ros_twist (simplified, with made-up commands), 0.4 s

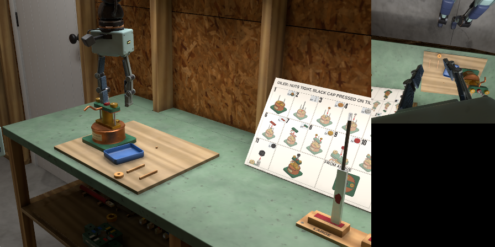R 387 -184 283, 0 0 -100, -38 92 0, 64. Base. Camera -305 -1131 650, 66 66 -36, 70 -71 0

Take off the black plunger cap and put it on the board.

twist: {linear: {x: 0.114, y: 0.194, z: 0.002}, angular: {x: 0.01, y: -0.01, z: 0.81}}
gripper: {position: 0.043}
cmd_vel: {linear: {x: 0.000, y: 0.000}, angular: {z: 0.000}}
